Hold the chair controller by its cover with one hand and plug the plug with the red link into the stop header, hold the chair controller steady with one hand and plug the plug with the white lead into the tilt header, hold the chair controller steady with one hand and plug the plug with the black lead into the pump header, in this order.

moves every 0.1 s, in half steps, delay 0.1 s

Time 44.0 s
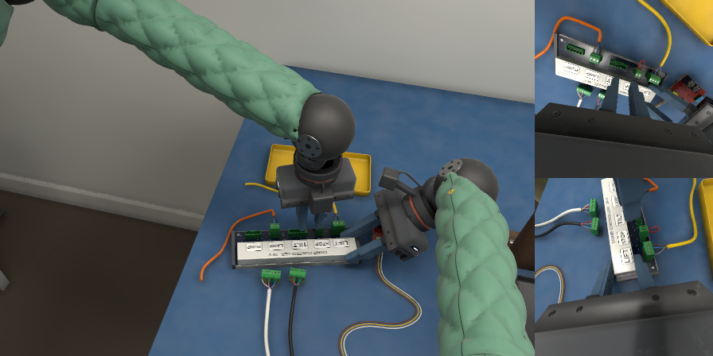C549 R537678365428569496494499600034e533608251 L520668369501600499598500522017e408581420

L449488451499464502500
L452490456500466500500
L460490462500472500500e497490497
L471492471500476500500
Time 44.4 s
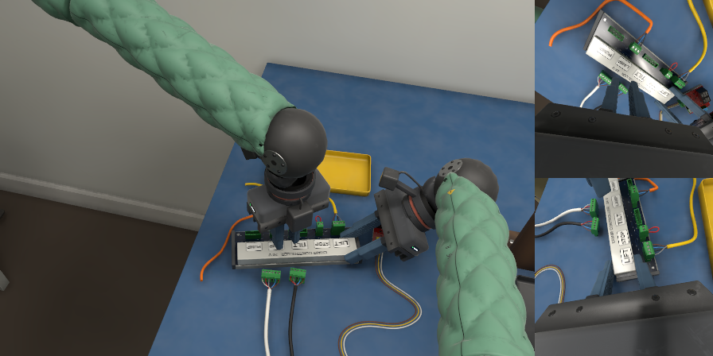C549 R537678365428570496494499600034e533609251 L510666360501600500589500546017e404577420

L486494484499466502500
L494496492499450502500e512494493
L499498498500432500500e514502495
L499498498500420500500e511522505
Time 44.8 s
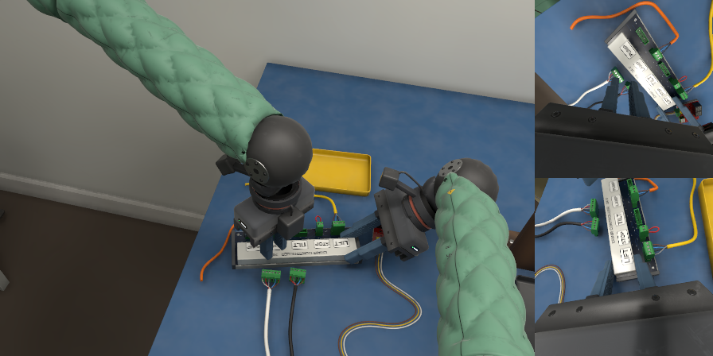C549 R537678365428570496494499600034e533609251 L506665356500600500573500568017e403573419

L499496498500410500500
L499498498500402500500
L501496496500398500500e514482487
L499496498500396500500
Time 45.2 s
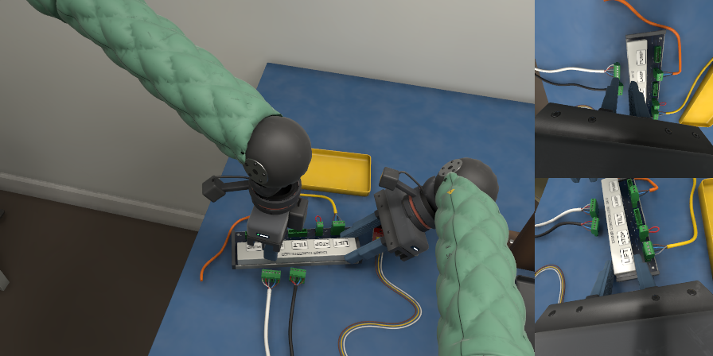C549 R537678365428569496494499600034e533609251 L506665356500600500519500598017e402574419

L499494498500400500500e512514503
L498498499500400500500
L498500499499404502500e512530509
L499496496500412500500e513524506
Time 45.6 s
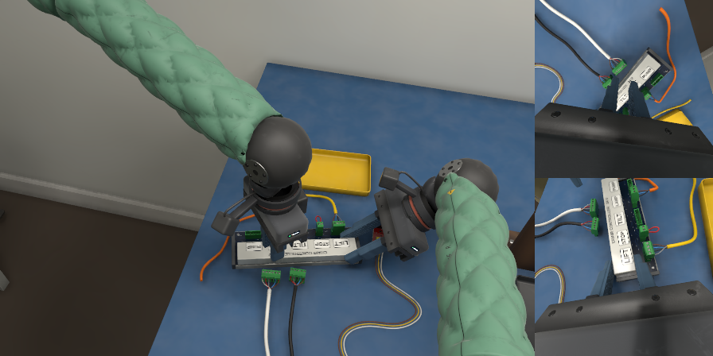C549 R537678365428569496494499600034e533609251 L506665356500600500447500585017e403573419

L499496498500426500500
L499496498500438500500
L499500498499460502500
L499504496498478501500
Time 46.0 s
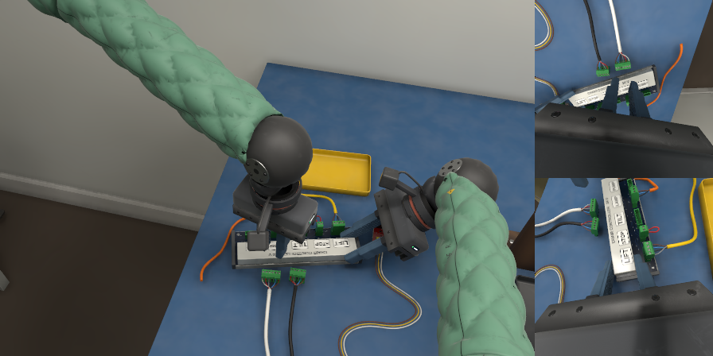C549 R537678365428569496494499600034e533609251 L506665356500600500410500543017e403574419

L499510496493480502500
L499512496491476502500
L499514496491472502500e510516503
L497514495491472504500e510514503
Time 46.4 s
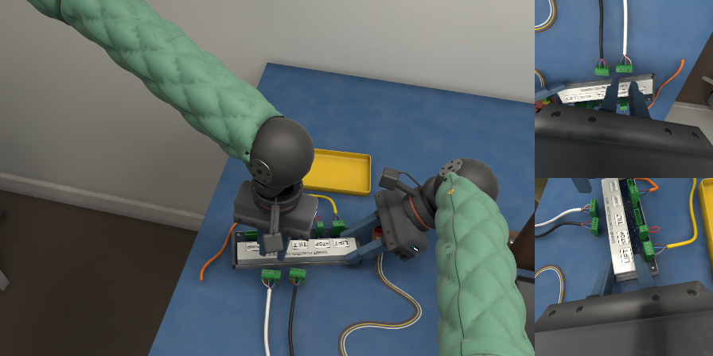C549 R537678365428570496494499600034e533609251 L506668356499600495404500527017e403576420

L497510495493480502500
L499506496496486501500
L499502496498492501500
hold
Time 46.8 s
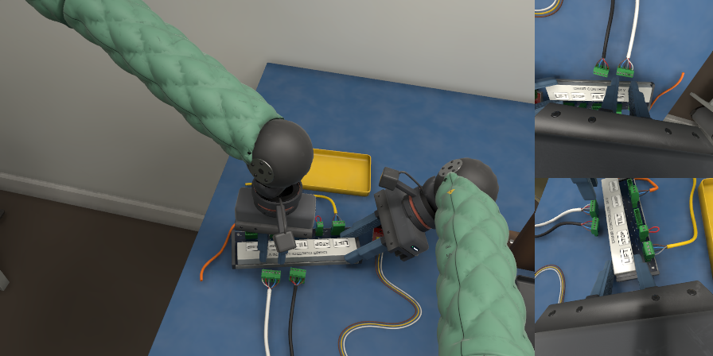C549 R537678365428570496494499600034e533608251 L506670355498599490401499511017e403577421

hold
hold
hold
L499498498
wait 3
L499498498500500500519
hold
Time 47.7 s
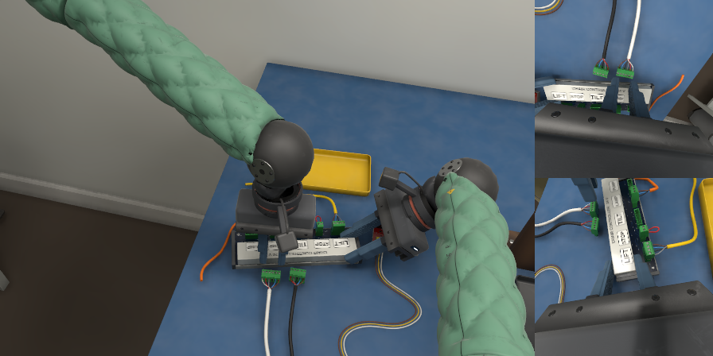C549 R537678365428570496494500600034e533608251 L506671355498599489400499510017e403577421

hold
hold
L499498498
L497502495
L496510491499500498500
